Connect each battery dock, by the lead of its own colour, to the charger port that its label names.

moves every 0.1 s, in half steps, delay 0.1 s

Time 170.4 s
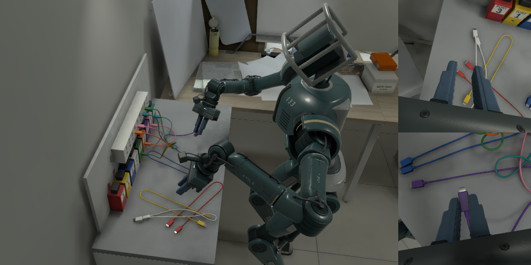C541 R504776561463582456425500566012e572762634 L491736446443582507513501599022e582711402

R471494524500540502500
R469496524500540502500
R469498522500538500500
R467500523500538500500
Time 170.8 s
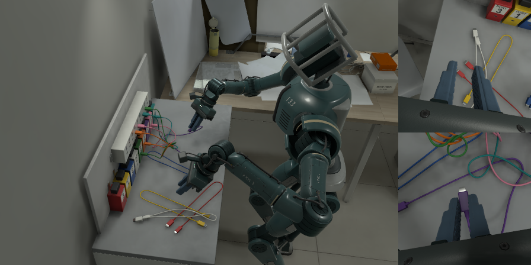C541 R497774567450582471450500586012e571763631 L491736446443582507513501599022e582711402

R464502521500540500500
R464504517500540500500
R464504515500538500500
R464504515502538500500
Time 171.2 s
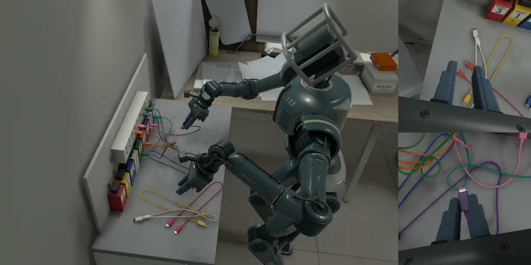C541 R490775570445582485473500596012e568763628 L491736446443582507513501599022e582711402

R464506515500540500500
R459510513500540500500
R451516514500536500500
R433530513500528502500
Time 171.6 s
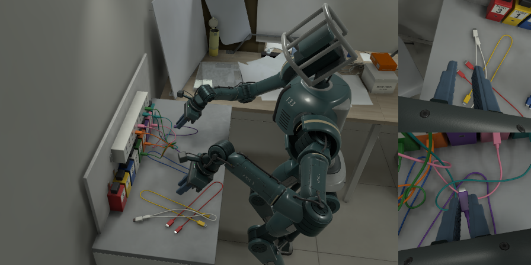C541 R480777573443582503505500600012e562763619 L491736446443582507513501599022e582711402

R418546509500518502500
R415552499
R423550494500502500500
R439538494
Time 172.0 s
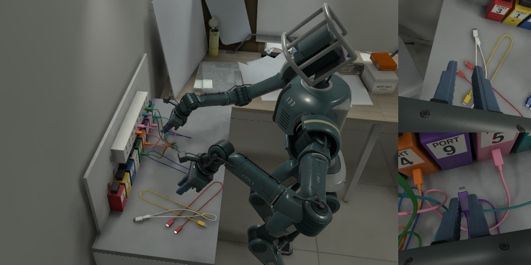C541 R465786574444582508514500599012e557761611 L491736446443582507513501599022e582711402

R457522498
R480508499
hold
R500500500
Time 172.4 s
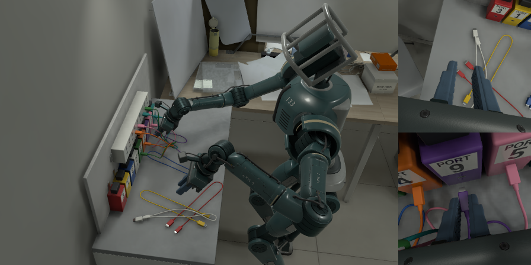C541 R458791574444582508514500599012e553758605 L491736446443582507513501599022e582711402

hold
R498500500
R491498505
R485496508
R485498506
R488502502
